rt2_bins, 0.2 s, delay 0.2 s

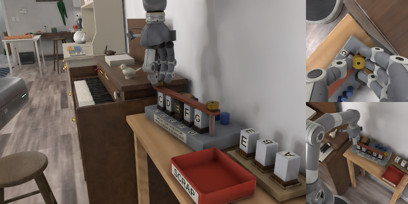R 560 175 936, 0 0 -100, 58 81 0, 24, tips 0 -21 175, 30 13 176, 0 26 179, -30 13 176. Camera 436 -642 1130, 12 94 -32, 99 -14 -4

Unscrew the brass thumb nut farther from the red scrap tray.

0 129 128 128 128 129 209 240 128 128 128 128 128 128 128 128 128 128 128 128
